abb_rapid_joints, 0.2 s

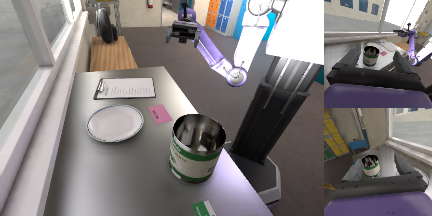R joints 8 -5 -104 137 32 131 -98, 349 -449 1090, 94 30 -14, 30 -95 4, 90. L joints 116 41 43 93 55 -62 77, 541 47 1115, 2 -100 -7, -100 -2 5, 94. Torso joints 785. Camera 932 -225 1257, -72 -35 -60, -47 88 5
T_ROB_R: MoveAbsJ [8.1,-5.4,-104.5,136.8,31.7,130.8,-97.5], vmax, fine, tool0;
T_ROB_R: g_MoveTo 90.0;
T_ROB_L: MoveAbsJ [115.7,41.0,43.3,93.5,54.8,-62.2,76.5], vmax, fine, tool0;
T_ROB_L: g_MoveTo 94.0;
Set_torso [785.3];

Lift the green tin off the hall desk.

T_ROB_R: MoveAbsJ [10.2,-6.5,-117.5,136.0,21.6,124.8,-93.3], vmax, fine, tool0;
T_ROB_R: g_MoveTo 82.0;
T_ROB_L: MoveAbsJ [115.7,41.0,43.3,93.4,54.8,-62.3,76.6], vmax, fine, tool0;
